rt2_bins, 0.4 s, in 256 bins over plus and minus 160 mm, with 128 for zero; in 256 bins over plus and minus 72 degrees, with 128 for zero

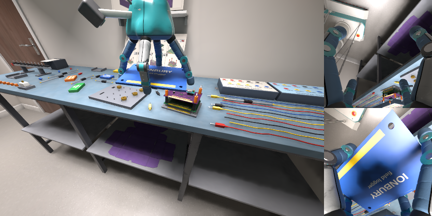R 398 19 182, 1 0 -100, 98 -19 1, 78, tips 0 -49 123, 76 0 121, 0 43 122, -79 0 120. L 296 455 199, 6 -23 -97, 50 85 -17, 117, tips 0 65 123, 65 0 123, 0 -65 123, -64 0 123. Base. Head 0 34. Camera 164 0 265, 82 0 -57, 0 -100 0

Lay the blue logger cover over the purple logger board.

0 128 128 128 128 128 128 127 128 128 128 128 128 128 128 128 128 128 128 128 128 128 128 128 128 128 19 128 128 128 128 128 128 128 128 128 128 128 128 211 127 106 128 128
